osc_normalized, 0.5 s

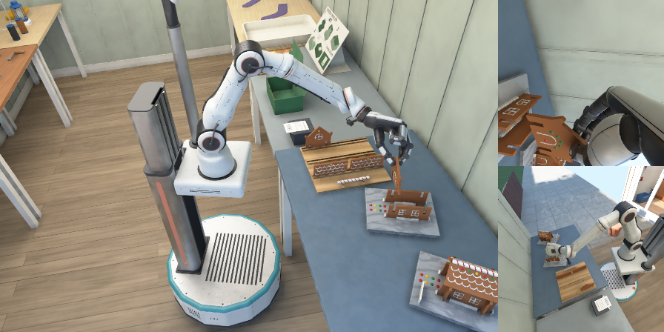R 766 -74 247, 21 -82 -54, 98 17 12, 4, tips 21 51 176, 33 77 178, 9 75 178, -14 61 79, -31 60 72. Base. Camera 441 -1157 1218, -15 72 -68, 99 13 -8

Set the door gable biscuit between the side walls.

[0.063, -0.186, -0.203, 0.193, 0.137, -0.229, 1.00, 0.000, 0.000, 0.000, 0.000, 0.000, 0.000, 0.000, 0.000, 0.000, 0.000, 0.000, 0.000, 0.000, 0.000, 0.000, 0.000, 0.000, 0.000]
